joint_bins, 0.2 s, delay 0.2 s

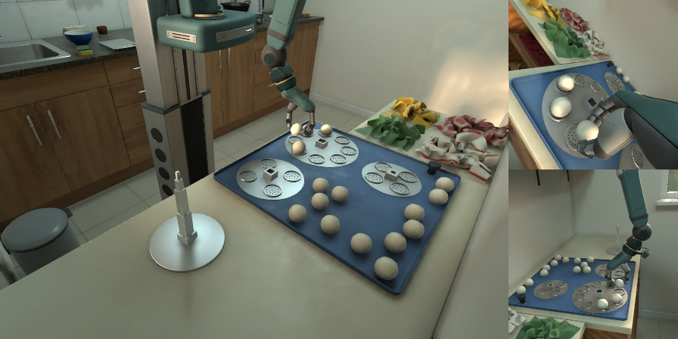R joints -3 54 140 -47 0, 399 32 59, -9 -1 -100, 100 5 -9, 33, tips 15 20 124, 21 68 125, 4 67 125. Torso joints 827. Base. Camera 701 -770 494, -40 70 -59, 85 52 3

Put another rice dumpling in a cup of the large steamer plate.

128 128 128 128 128 45 128 128 128 128 127 128 128 128 128 128 128 128 128
